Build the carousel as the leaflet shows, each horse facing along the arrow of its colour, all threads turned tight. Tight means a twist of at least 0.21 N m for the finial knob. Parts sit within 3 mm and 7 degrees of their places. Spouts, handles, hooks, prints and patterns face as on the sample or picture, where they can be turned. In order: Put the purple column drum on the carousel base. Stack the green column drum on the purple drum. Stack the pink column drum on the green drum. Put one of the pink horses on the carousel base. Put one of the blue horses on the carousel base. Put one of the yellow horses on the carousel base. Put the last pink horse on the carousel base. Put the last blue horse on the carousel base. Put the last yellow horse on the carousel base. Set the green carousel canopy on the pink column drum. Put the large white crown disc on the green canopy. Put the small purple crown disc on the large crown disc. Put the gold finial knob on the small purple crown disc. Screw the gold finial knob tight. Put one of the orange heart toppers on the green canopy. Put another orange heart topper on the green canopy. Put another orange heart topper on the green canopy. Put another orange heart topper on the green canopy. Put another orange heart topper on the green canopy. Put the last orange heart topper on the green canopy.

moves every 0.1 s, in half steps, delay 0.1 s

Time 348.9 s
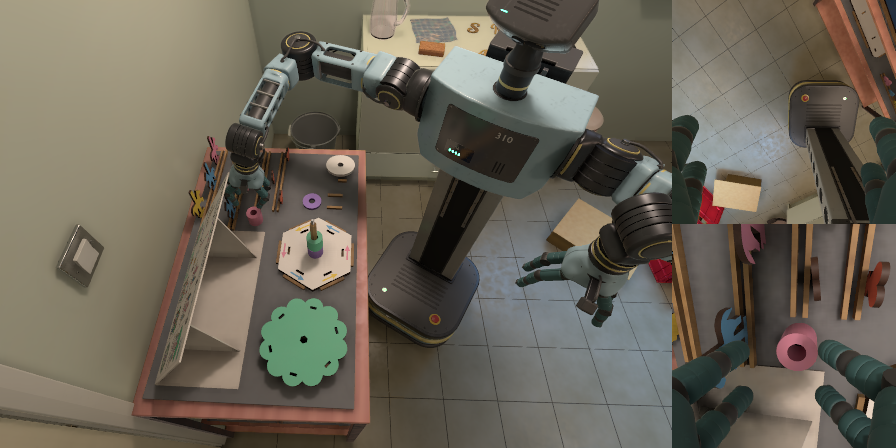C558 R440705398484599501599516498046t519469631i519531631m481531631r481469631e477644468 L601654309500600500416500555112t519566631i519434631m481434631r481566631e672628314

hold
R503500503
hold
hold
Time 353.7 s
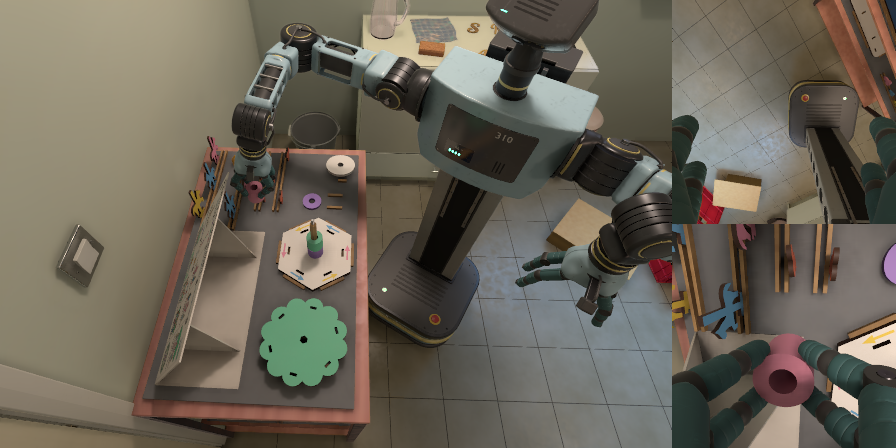C558 R448683393484599500599516497018t519483631i519517631m481519631r481481630e476636467 L601654309500600500416500555112t519566631i519434631m481434631r481566631e672628314

R521368490501486499500
R538400479500472500500
R561446463501450501500
R578486451501428501500
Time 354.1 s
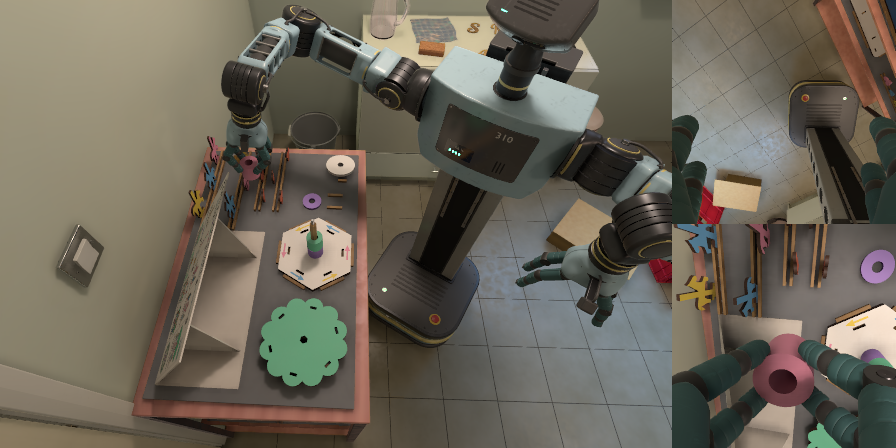C558 R450661392484599499599516503018t519483631i519517631m481519631r481481630e477624464 L601654310500600500416500555112t519566631i519434631m481434631r481566631e672628314

R591516444500410500500
R598530440501398499500
R601536438500392497500
R603538436500390497500
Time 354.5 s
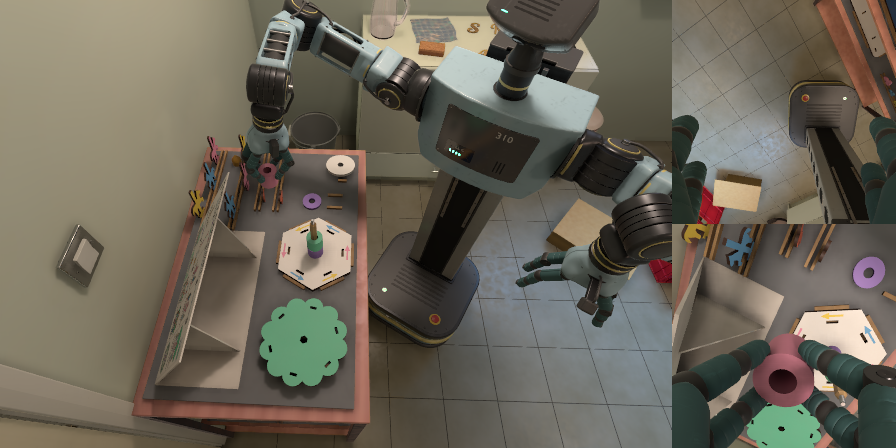C558 R463661383485599494587516546018t519483631i519517631m481519631r481481630e478619462 L601654309500600500416500555112t519566631i519434631m481434631r481566631e672628314

R603542436499394499500
R597544439499404499500e495476455
R578546451497426497500
R557544467497450497500
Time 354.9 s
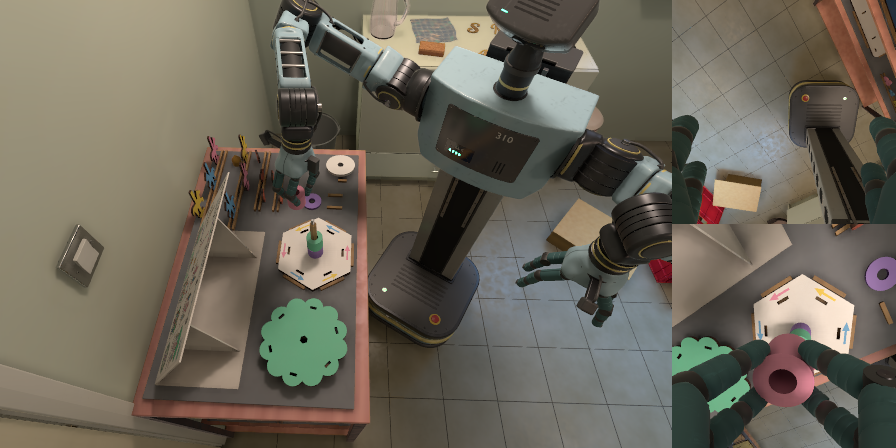C558 R479667372491599488548515587018t519483631i519517631m481519631r481481630e478613456 L601654309500600500416500555112t519566631i519434631m481434631r481566631e672628314

R533532482
hold
R506506500499496499500
hold
